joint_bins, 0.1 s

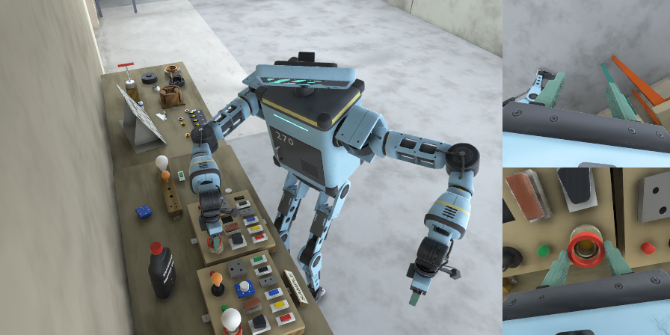R joints 94 5 -90 62 -100 84 83, 551 -9 105, 0 0 -100, 44 90 0, 56. L joints 66 106 -80 100 96 -60 96, 249 646 107, 0 1 -100, 97 24 0, 68. Torso joints 479. Base. Camera 1151 802 1258, -55 -55 -63, -70 72 -2

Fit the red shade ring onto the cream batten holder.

127 127 128 126 128 127 127 106 128 128 128 128 128 128 128 158 128 128 128 128
